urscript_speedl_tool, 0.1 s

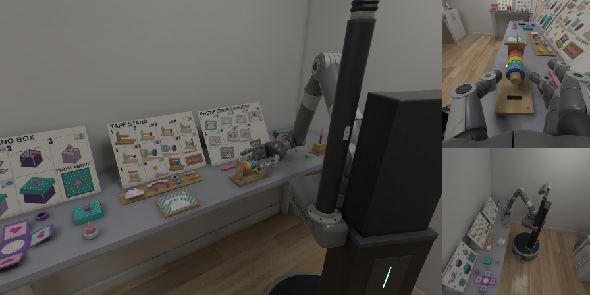R 156 512 1011, -83 26 -50, -52 0 86, 56, tips 0 -41 176, 30 72 183, 0 38 178, -30 64 184. Base. Camera 583, 0 39 92, 100 1 0

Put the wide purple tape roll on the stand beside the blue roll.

speedl(in_tool([0.102, -0.002, -0.054, 0.00, 0.00, 0.00]), a=5)
rq_move(163)
set_thumb([0.000, 0.000, 0.000])
set_index([0.000, 0.000, 0.000])
set_middle([0.000, 0.000, 0.000])
set_ring([0.000, -0.028, 0.002])
set_base([0.000, 0.000, 0.00])
